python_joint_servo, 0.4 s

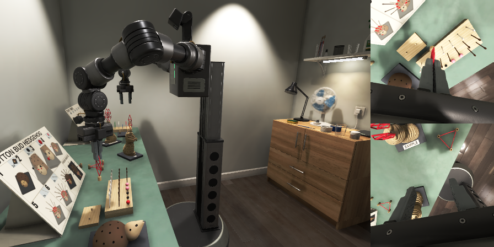R joints 111 41 -116 125 -71 7 41, 440 -280 322, 0 0 -100, -77 -64 0, 59. L joints 95 57 -119 98 -65 -1 -98, 481 450 198, 0 0 -100, -74 -67 0, 2. Torso joints 874. Base. Camera 297 1176 480, -20 -96 -22, -98 20 2
right.servo_j([1.946, 0.722, -2.029, 2.178, -1.245, 0.113, 0.715])
right.gripper.move(0.059)
left.servo_j([1.655, 0.991, -2.082, 1.702, -1.128, -0.014, -1.711])
left.gripper.move(0.002)
torso.move(0.874)
base.move(0.000, 0.000, 0.000)

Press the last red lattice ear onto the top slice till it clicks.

right.servo_j([1.941, 0.723, -2.031, 2.176, -1.243, 0.108, 0.712])
left.servo_j([1.670, 0.849, -2.006, 1.933, -1.210, -0.060, -1.351])
left.gripper.move(0.000)
torso.move(0.876)
